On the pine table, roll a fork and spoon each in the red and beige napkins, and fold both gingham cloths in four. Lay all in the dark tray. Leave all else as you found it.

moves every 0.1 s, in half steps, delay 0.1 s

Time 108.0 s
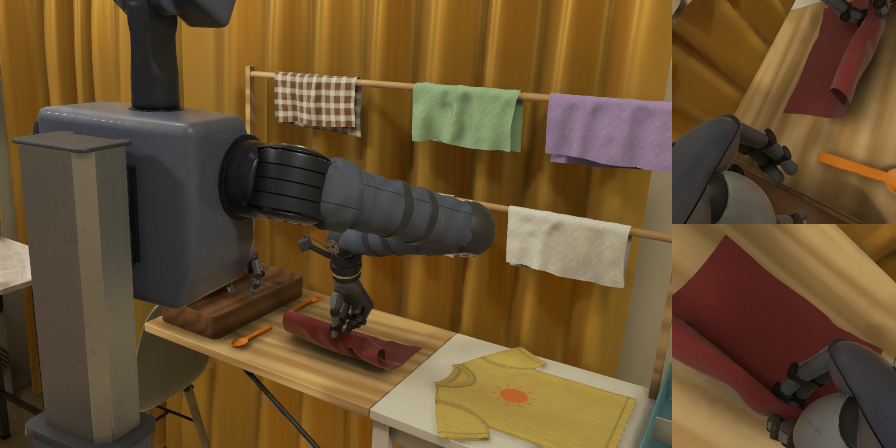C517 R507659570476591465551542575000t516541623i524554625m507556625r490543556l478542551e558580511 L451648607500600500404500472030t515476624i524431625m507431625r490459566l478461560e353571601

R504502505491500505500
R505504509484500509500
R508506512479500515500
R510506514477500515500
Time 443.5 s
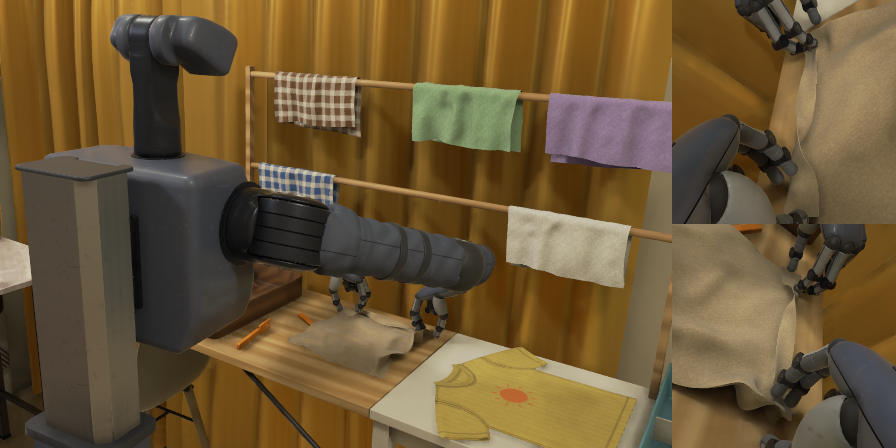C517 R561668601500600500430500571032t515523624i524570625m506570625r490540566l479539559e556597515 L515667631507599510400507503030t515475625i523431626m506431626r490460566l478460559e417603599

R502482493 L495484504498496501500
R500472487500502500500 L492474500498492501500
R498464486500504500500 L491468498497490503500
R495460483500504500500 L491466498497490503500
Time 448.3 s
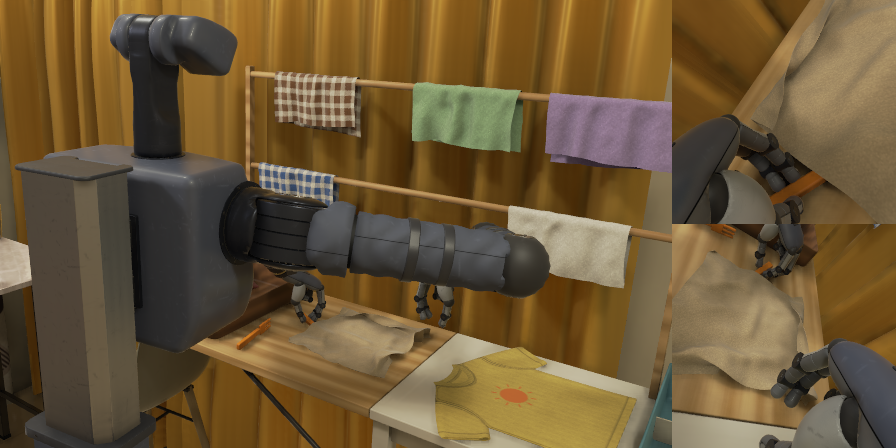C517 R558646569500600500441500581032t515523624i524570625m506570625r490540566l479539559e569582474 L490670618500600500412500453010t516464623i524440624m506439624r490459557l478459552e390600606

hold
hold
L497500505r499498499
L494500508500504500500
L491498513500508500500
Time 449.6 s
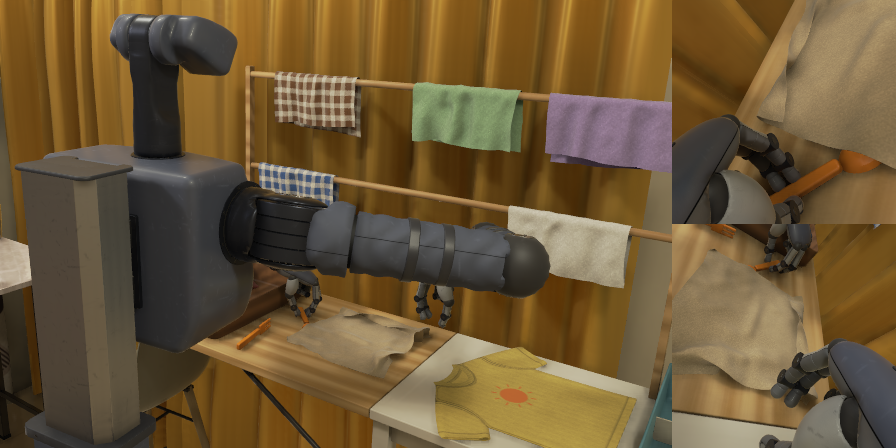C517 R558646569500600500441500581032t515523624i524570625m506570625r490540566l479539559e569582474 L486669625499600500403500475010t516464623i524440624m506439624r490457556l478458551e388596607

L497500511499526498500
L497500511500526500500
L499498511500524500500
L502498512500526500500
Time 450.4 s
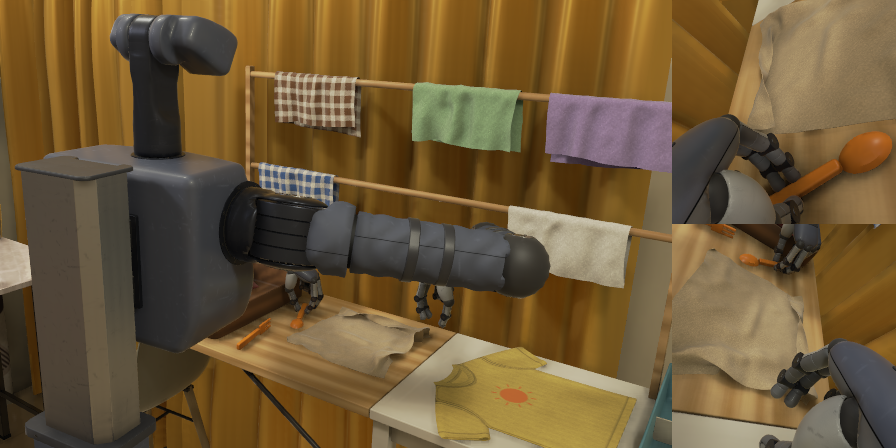C517 R558646569500600500441500581032t515523624i524570625m506570625r490540566l479539559e569582474 L486669631500600499401500515010t516464623i524440624m506439624r490457556l478458551e393600606

L502496506500514500500
L501498502500508500500
hold
hold
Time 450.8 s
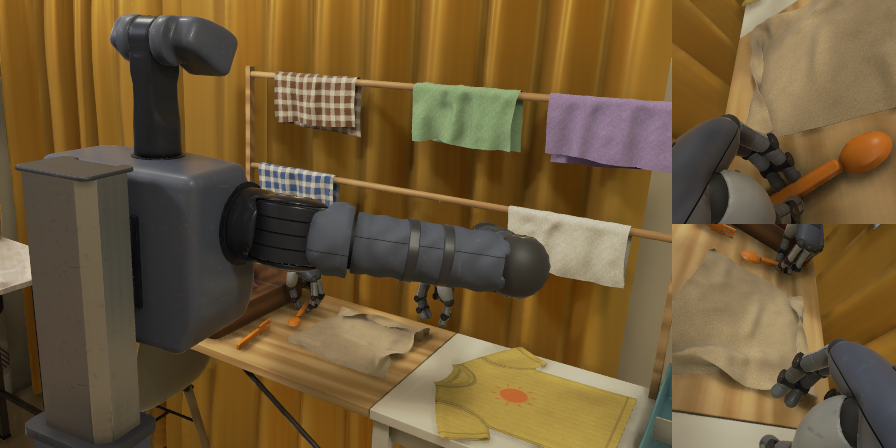C517 R558646569500600500441500581032t515523624i524570625m506570625r490540566l479539559e569582474 L487669631500600499403500524010t516464623i524440624m506439624r490457556l478458551e396600606

hold
hold
hold
L499500502
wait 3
L500484494500494500500
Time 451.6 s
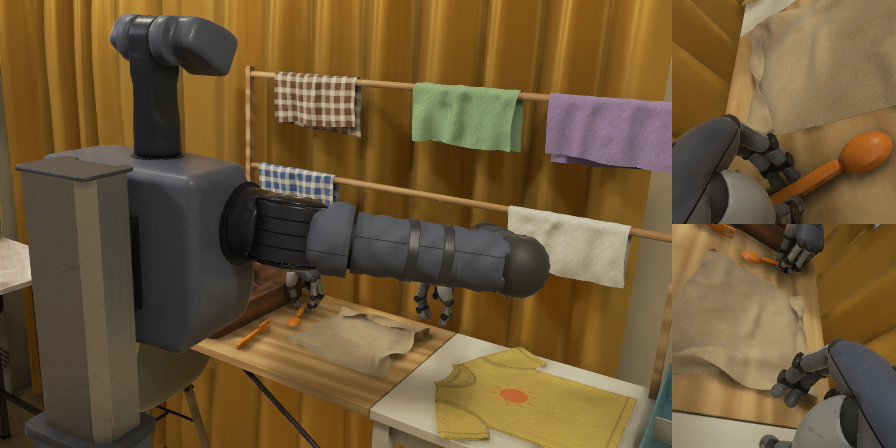C517 R558646569500600500441500581032t515523624i524570625m506570625r490540566l479539559e569582474 L486669632500600499403500524010t516464623i524440624m506439624r490457556l478458551e396600606

L503470489500488500500
L506464484502484499500
L508464477501478502500
L511474474500474500500
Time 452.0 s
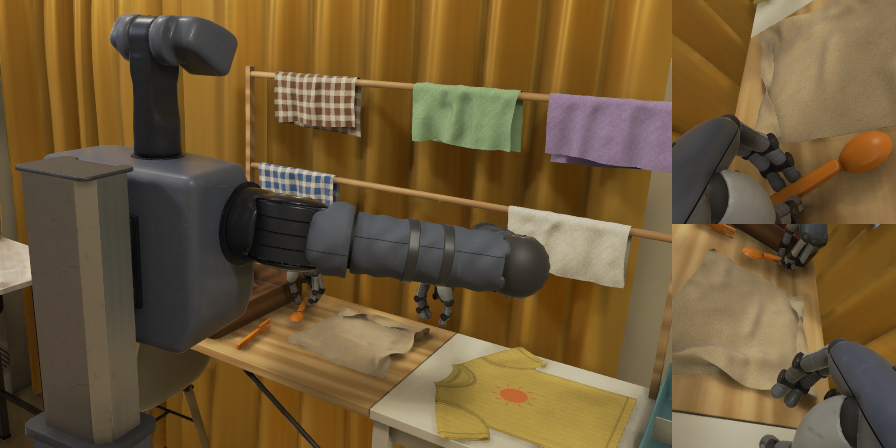C517 R558646569500600500441500581032t515523624i524570625m506570625r490540566l479539559e569582474 L487664630500600500401500516010t516464623i524440624m506439624r490457556l478458551e393596607

L514486469500474500500
L516492462498472501500
L521492458500468500500
L523494453500464500500e516476504
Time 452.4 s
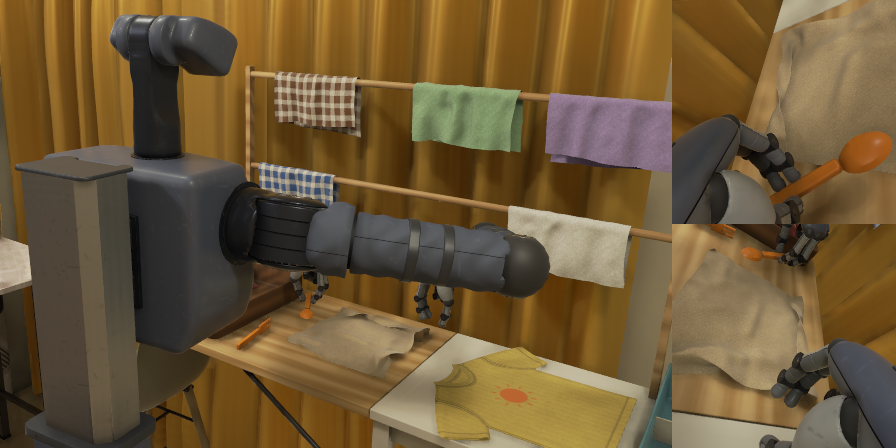C517 R558646569500600500441500581032t515523624i524570625m506570625r490540566l479539559e569582474 L490660623499600500400499496010t516464623i524440624m506439624r490457556l478458551e391591609

L524496449500464500500
L526496448500464500500t502488496i498508498
L524498449498462501500
L525498453499464498500
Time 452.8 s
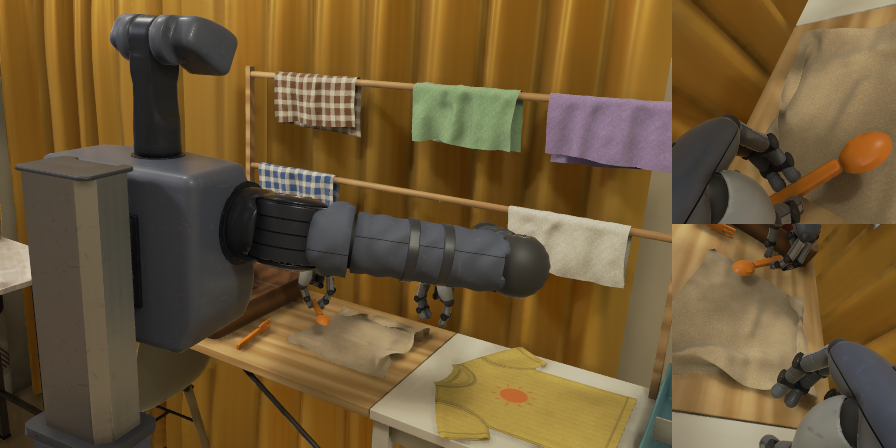C517 R558646569500600500441500581032t515523624i524570625m506570625r490540566l479539559e569582474 L495659612499600500405499469010t516464623i524440624m506439624r490457556l478458551e395588609

L524498455500466500500
L522500456500466500500
L524504455500466500500
L524508455500464500500e553520482
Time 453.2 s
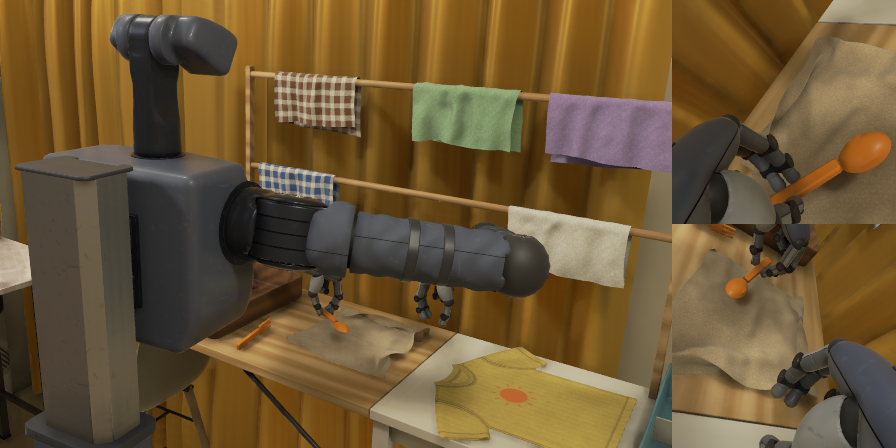C517 R558646569500600500441500581032t515523624i524570625m506570625r490540566l479539559e569582474 L501658602500600500417500445010t516464623i523440625m506439624r490457556l478458551e403593607

L524510455500464500500e556518479
L520514456500468500500
L519516461500472500500
L516516470502478499500
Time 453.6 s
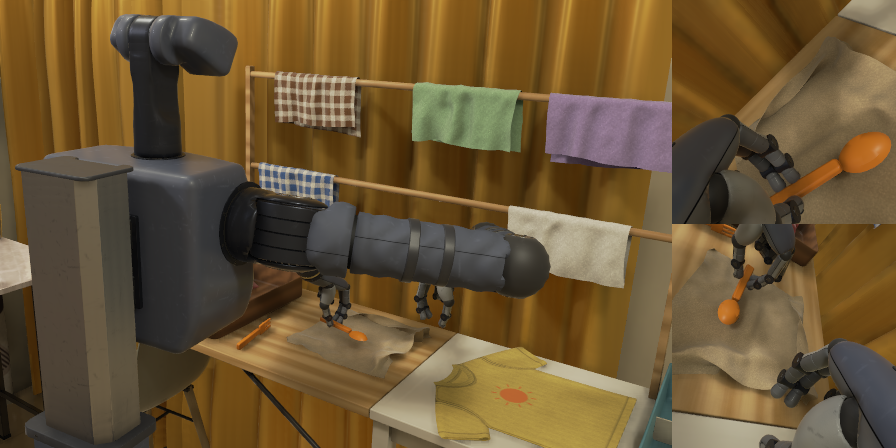C517 R558646569500600500441500581032t515523624i524570625m506570625r490540566l479539559e569582474 L506661592500600499434500425010t516464623i523440625m506439624r490457556l478458551e414598602

L510516478501484502500
L507516488501490502500
L504518493500494500500
L503520497500496500500
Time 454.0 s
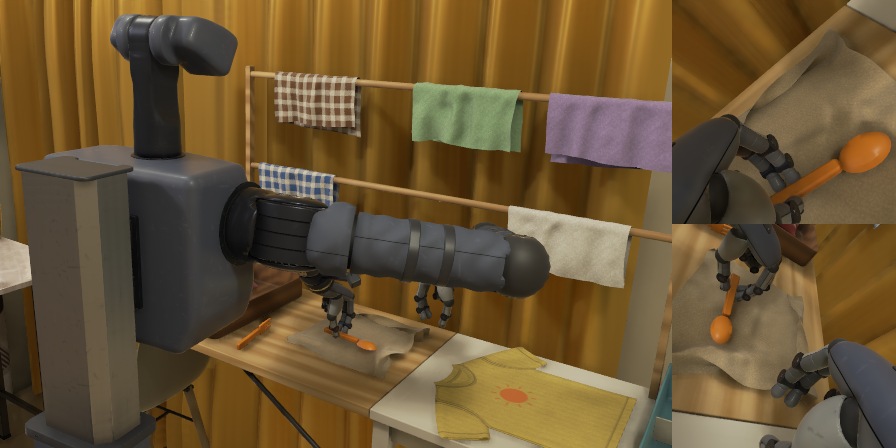C517 R558646569500600500441500581032t515523624i524570625m506570625r490540566l479539559e569582474 L509664587500600500445500417010t516464623i523440625m506439624r490457556l478458551e421602597

L501520498500496500500
L501516496
L501512498
hold
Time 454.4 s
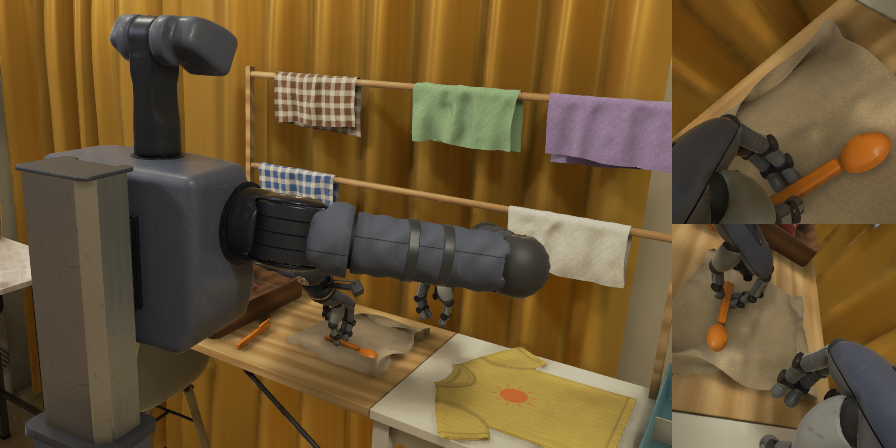C517 R558646569500600500441500581032t515523624i524570625m506570625r490540566l479539559e569582474 L509669586500600500447500415010t516464623i523440625m506439624r490457556l478458551e422605596

hold
R500500500 Lt499496499i500501500m500502500
Lt499495499r500500501
Lt500495498m500503499
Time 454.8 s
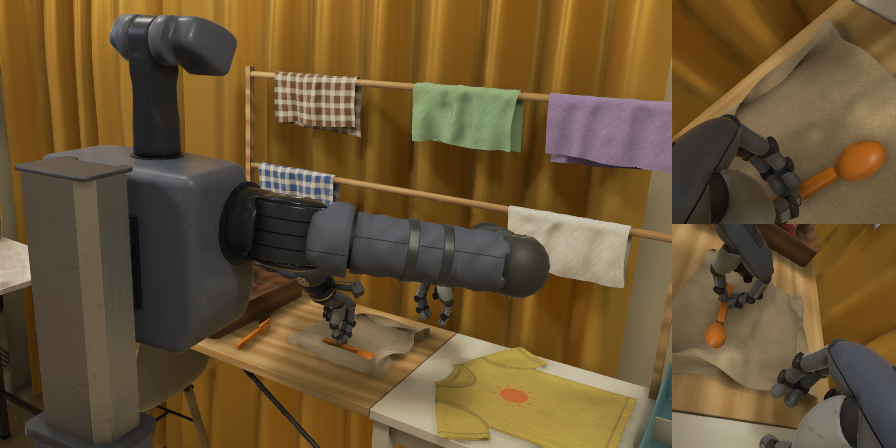C517 R558646568500600500441500581032t515523624i524570625m506570625r490540566l479539559e569582474 L510668586500600500447500415000t517459622i522445623m506442623r490457556l478458551e422605595

Lt499500500i500498501m500499500r500501502l500500501
Lt499509501i501491501m500494501r500502506l501502505
Lt498515503i501487502m500490502r500501505
Lt498517503i501486502r500501507l500501503
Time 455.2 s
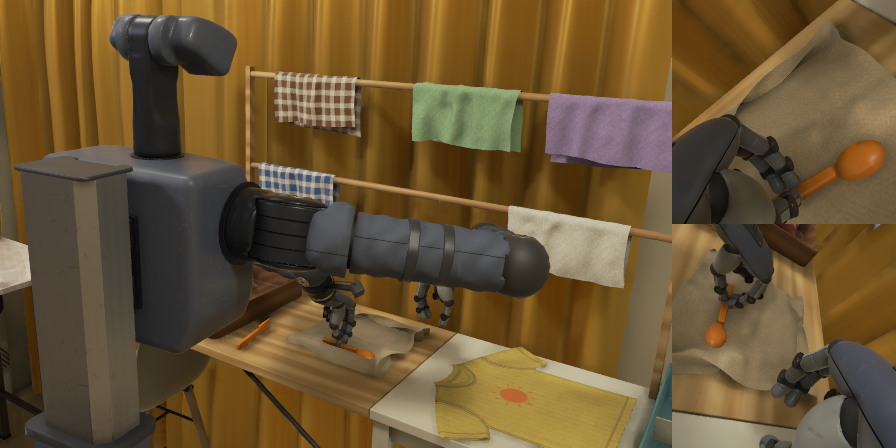C517 R558646568500600500441500581032t515523624i524570625m506570625r490540566l479539559e569582474 L509668586500600500447500415006t516461622i523441624m506439624r490459560l478459554e422605595

Lt499517503i501493501r500501505l500500502
Lr500501503l500500502
Lt500502500r500500502
Lt500498500l500500502
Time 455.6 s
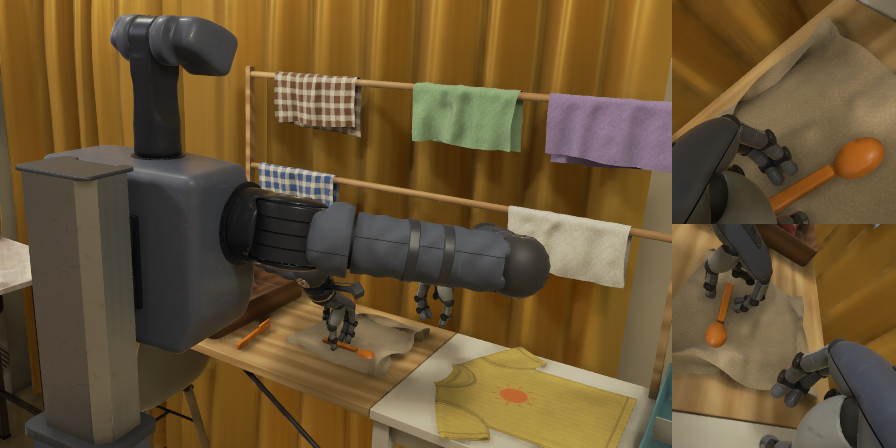C517 R558646569500600500441500581032t515523624i524570625m506570625r490540566l479539559e569582474 L509669586500600500447500415031t515478625i524431625m506432625r490460565l478460557e422606595

hold
Lt500498500
Ll501501501
L500496500
L498484501
L496470501500502500500e497482509
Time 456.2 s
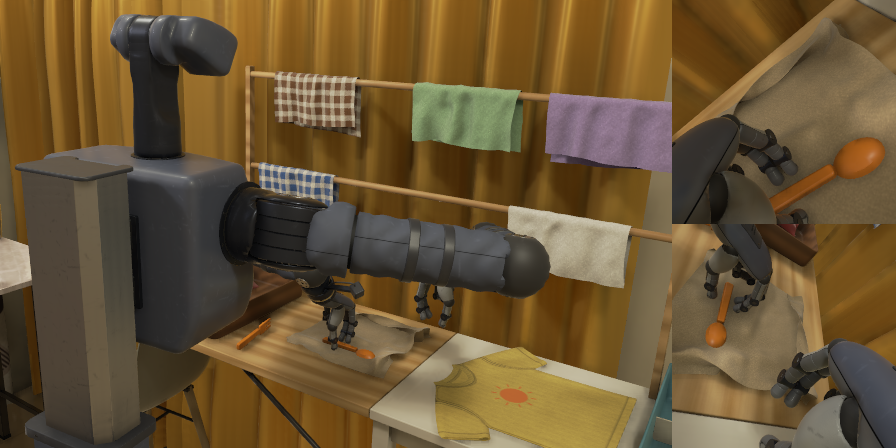C517 R558646569500600500441500581032t515523624i524570625m506570625r490540566l479539559e569582474 L509669586500600500447500415029t515475625i524431625m506432625r490460566l479461559e422605595

L494462502500504500500e494474514
L492462500500506500500e490474516
L488470502500508500500
L484478503500512500500
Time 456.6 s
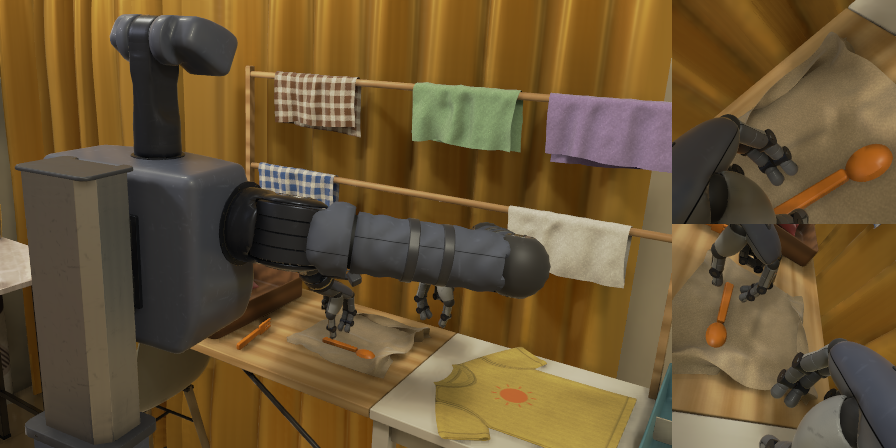C517 R558646568500600500441500581032t515523624i524570625m506570625r490540566l479539559e569582474 L508661586500600500445500417029t515475625i524431625m506432625r490460566l479461559e421601598

L480484502500516500500
L476486503500520500500
L471486502500524500500
L470488503498528501500
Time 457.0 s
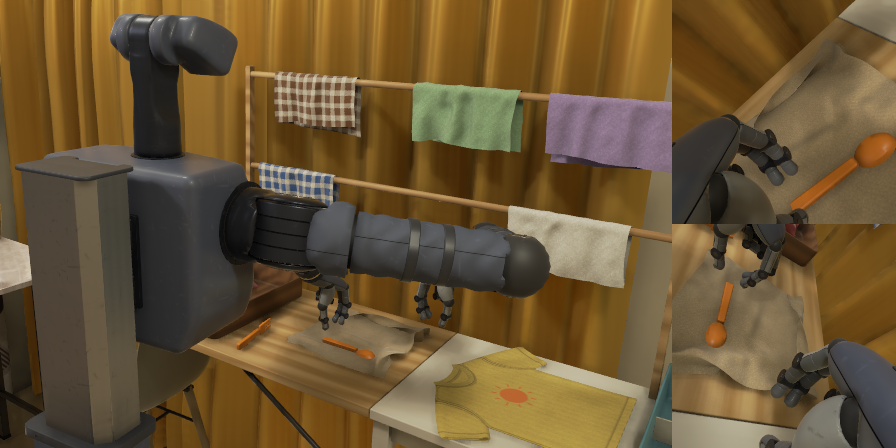C517 R558646569500600500441500581032t515523624i524570625m506570625r490540566l479539559e569582474 L504657587500600500435500424029t515475625i524431625m506432625r490460566l479461559e414598602

L466488504498530501500
L464490505500532500500
L463492503500532500500e447474518
L463492503500532500500
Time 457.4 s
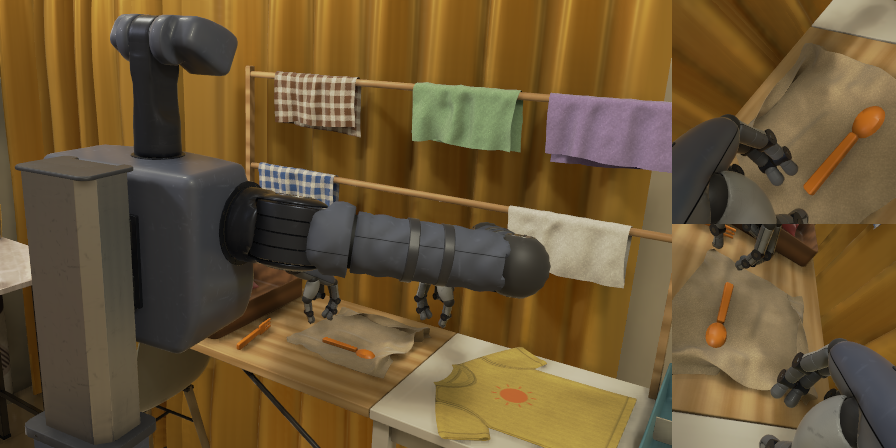C517 R558646569500600500441500581032t515523624i524570625m506570625r490540566l479539559e569582474 L496655587500600500419500441029t515475625i524431625m506432625r490460566l479461559e403594606

L461492503500534500500
L464494505498532501500
L466496504498530501500
L465498502500530500500
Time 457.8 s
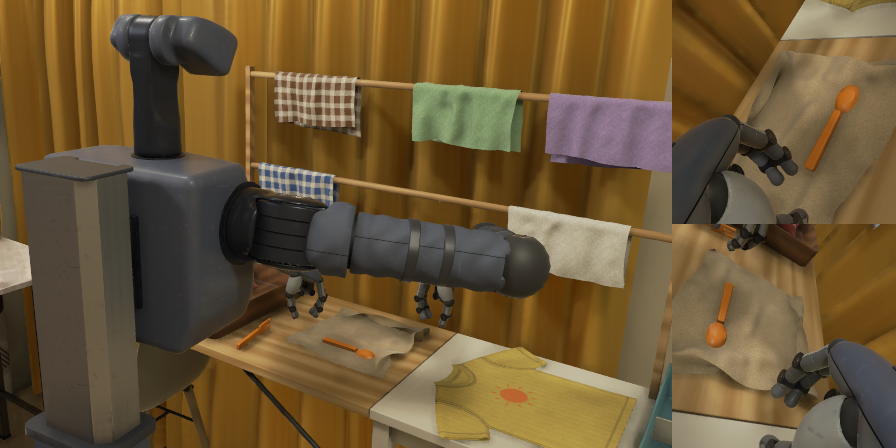C517 R558646569500600500441500581032t515523624i524570625m506570625r490540566l479539559e569582474 L488653588500600500407500463029t515475625i524431625m506432625r490460566l479461559e392589609

L465502502500530500500
L465504502498530501500
L463506503499530502500
L463508501501532502500e469472501
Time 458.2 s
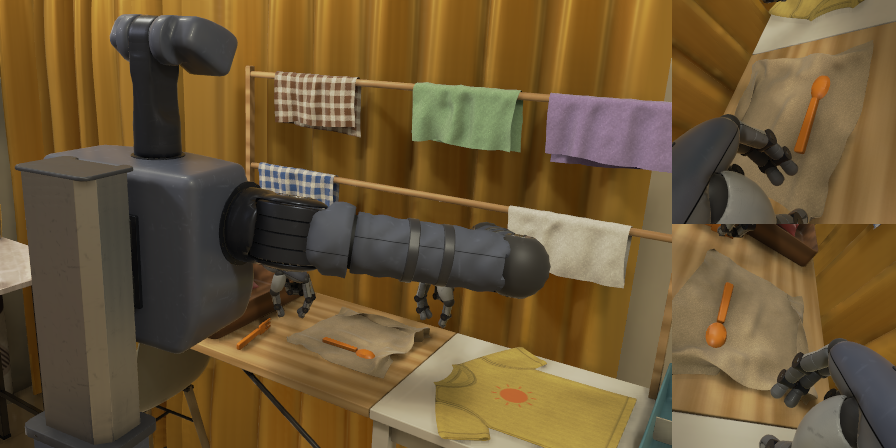C517 R558646569500600500441500581032t515523624i524570625m506570625r490540566l479539559e569582474 L481654588500600500401500485029t515475625i524431625m506432625r490460566l479461559e382585610

L461512501499534502500e477468501
L461514501499534502500
L463512501501532502500
L463512501501532504500
